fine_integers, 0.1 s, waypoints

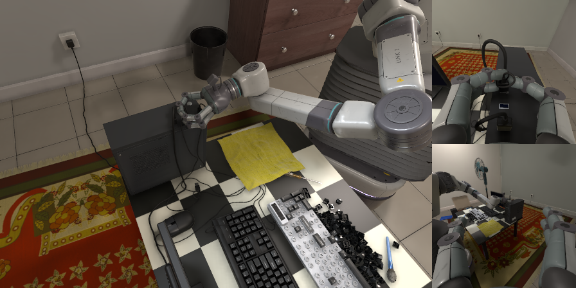R 651 -38 489, -28 96 -7, 96 28 3, 126, tips 0 -75 146, 12 74 147, -12 74 147. L 510 692 281, 49 83 -24, 86 -51 -1, 4, tips 0 14 129, 12 -2 130, -12 -13 130. Camera 170 1085 839, 29 -53 -80, -84 -54 5
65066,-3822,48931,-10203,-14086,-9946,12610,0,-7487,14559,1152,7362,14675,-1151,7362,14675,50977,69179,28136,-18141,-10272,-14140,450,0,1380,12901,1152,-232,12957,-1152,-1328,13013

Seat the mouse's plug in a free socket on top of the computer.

65069,-3836,48920,-10196,-14105,-9953,12610,0,-7487,14560,1151,7360,14675,-1152,7360,14675,50939,69188,28119,-18129,-10216,-14196,0,0,373,12342,1152,466,12523,-1152,-492,12641
